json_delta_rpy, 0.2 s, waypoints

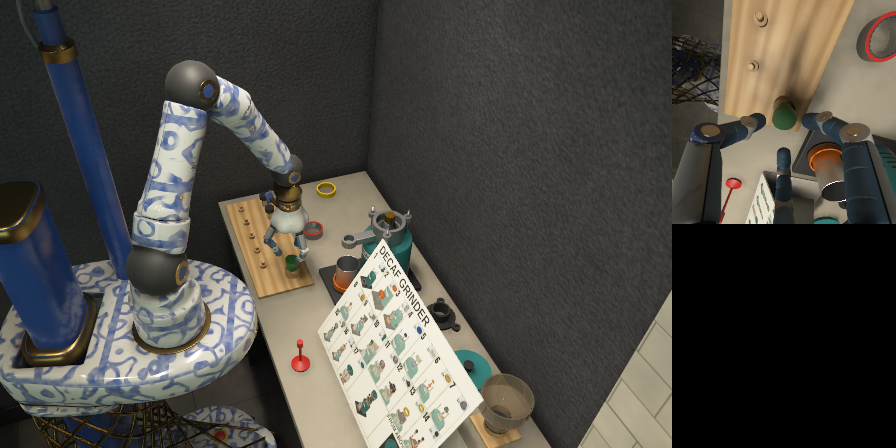R 308 275 898, 1 -1 -100, 100 7 1, 48, tips 0 -32 147, 27 16 147, -28 16 147. Base. Camera 330 -799 1957, 6 74 -67, 100 -6 2

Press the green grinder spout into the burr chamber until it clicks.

{"arm": {"position": {"x": 0.0, "y": 0.1, "z": -3.1}, "grip": 0.34, "thumb": {"thumb_x": 0.0, "thumb_y": -0.1, "thumb_z": 0.3}, "index": {"index_x": 0.4, "index_y": 0.1, "index_z": 0.1}, "middle": {"middle_x": -0.4, "middle_y": 0.1, "middle_z": 0.1}}, "base": {"forward": 0.0, "left": 0.2, "turn_left": 0.0}}
